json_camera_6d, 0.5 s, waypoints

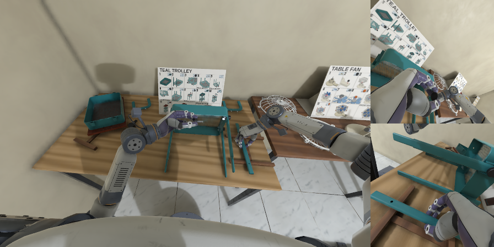R 319 119 680, -3 82 58, -100 -7 5, 16, tips 15 30 124, 24 60 126, 7 61 125, -10 40 58, -21 40 53. L 32 -9 466, 100 8 -3, -8 66 -75, 14, tips 16 -31 125, 24 -60 125, 6 -61 125, -10 -43 55, -22 -42 50. Base. Head 5 49. Camera 618, 0 -65 -76
{"right": {"position": [0.319, 0.119, 0.680], "rotation": [-0.081, 0.572, -0.816, -0.996, -0.068, 0.052], "gripper": 0.016, "thumb": [0.015, 0.030, 0.124], "index": [0.024, 0.060, 0.126], "middle": [0.007, 0.061, 0.125], "ring": [-0.010, 0.040, 0.058], "little": [-0.021, 0.040, 0.053]}, "left": {"position": [0.032, -0.009, 0.466], "rotation": [0.040, -0.750, -0.661, -0.080, 0.657, -0.750], "gripper": 0.014, "thumb": [0.016, -0.031, 0.125], "index": [0.024, -0.060, 0.125], "middle": [0.006, -0.061, 0.125], "ring": [-0.010, -0.043, 0.055], "little": [-0.022, -0.042, 0.050]}, "base": [0.000, 0.000, 0.000], "head": [0.082, 0.859]}

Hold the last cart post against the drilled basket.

{"right": {"position": [0.320, 0.088, 0.644], "rotation": [-0.081, 0.572, -0.816, -0.996, -0.068, 0.052], "gripper": 0.001, "thumb": [0.016, 0.041, 0.121], "index": [0.023, 0.053, 0.124], "middle": [0.006, 0.056, 0.124], "ring": [-0.010, 0.041, 0.057], "little": [-0.021, 0.041, 0.052]}, "left": {"position": [0.032, -0.009, 0.466], "rotation": [0.040, -0.750, -0.661, -0.080, 0.657, -0.750], "gripper": 0.000, "thumb": [0.017, -0.042, 0.122], "index": [0.023, -0.055, 0.123], "middle": [0.006, -0.055, 0.123], "ring": [-0.010, -0.043, 0.055], "little": [-0.021, -0.040, 0.052]}, "base": [0.000, 0.000, 0.000], "head": [0.083, 0.859]}
